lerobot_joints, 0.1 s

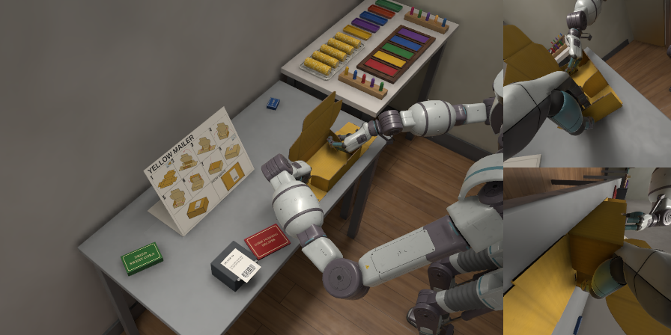R joints 29 50 -31 116 25 -29 -53, 677 -240 34, 85 -20 -49, 18 98 -10, 0, tips 22 48 152, 31 67 155, 6 63 153. L joints 66 34 -48 88 88 -76 -65, 689 78 53, 4 -9 -100, 18 98 -8, 15, tips 21 -40 152, 30 -76 154, 6 -77 154. Torso joints 483. Base. Camera 242 1212 1528, 33 -57 -75, -87 -50 0
{"right_j1.pos": 28.6, "right_j2.pos": 50.5, "right_j3.pos": -31.0, "right_j4.pos": 116.0, "right_j5.pos": 25.2, "right_j6.pos": -28.7, "right_j7.pos": -53.2, "right_grip.pos": 0, "right_thumb_x.pos": 22.3, "right_thumb_y.pos": 47.9, "right_thumb_z.pos": 152.4, "right_index_x.pos": 30.9, "right_index_y.pos": 66.7, "right_index_z.pos": 154.6, "right_middle_x.pos": 5.9, "right_middle_y.pos": 63.3, "right_middle_z.pos": 152.6, "left_j1.pos": 65.9, "left_j2.pos": 33.6, "left_j3.pos": -48.4, "left_j4.pos": 88.4, "left_j5.pos": 87.9, "left_j6.pos": -76.5, "left_j7.pos": -65.4, "left_grip.pos": 13, "left_thumb_x.pos": 21.4, "left_thumb_y.pos": -40.5, "left_thumb_z.pos": 152.2, "left_index_x.pos": 29.6, "left_index_y.pos": -75.6, "left_index_z.pos": 153.6, "left_middle_x.pos": 6.1, "left_middle_y.pos": -76.8, "left_middle_z.pos": 153.5, "t1.pos": 483.4, "forward.pos": 0.0, "left.pos": 0.0, "turn_left.pos": 0.0}

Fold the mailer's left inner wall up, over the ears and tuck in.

{"right_j1.pos": 27.1, "right_j2.pos": 49.4, "right_j3.pos": -30.6, "right_j4.pos": 114.5, "right_j5.pos": 22.4, "right_j6.pos": -25.2, "right_j7.pos": -54.3, "right_grip.pos": 0, "right_thumb_x.pos": 24.8, "right_thumb_y.pos": 75.9, "right_thumb_z.pos": 140.2, "right_index_x.pos": 29.0, "right_index_y.pos": 47.3, "right_index_z.pos": 146.0, "right_middle_x.pos": 6.3, "right_middle_y.pos": 58.8, "right_middle_z.pos": 150.1, "left_j1.pos": 65.8, "left_j2.pos": 34.2, "left_j3.pos": -48.3, "left_j4.pos": 89.0, "left_j5.pos": 87.5, "left_j6.pos": -76.1, "left_j7.pos": -65.9, "left_grip.pos": 8, "left_thumb_x.pos": 22.4, "left_thumb_y.pos": -45.1, "left_thumb_z.pos": 151.2, "left_index_x.pos": 29.6, "left_index_y.pos": -73.1, "left_index_z.pos": 153.2, "left_middle_x.pos": 6.0, "left_middle_y.pos": -75.5, "left_middle_z.pos": 153.5, "t1.pos": 482.5, "forward.pos": 0.0, "left.pos": 0.0, "turn_left.pos": 0.0}
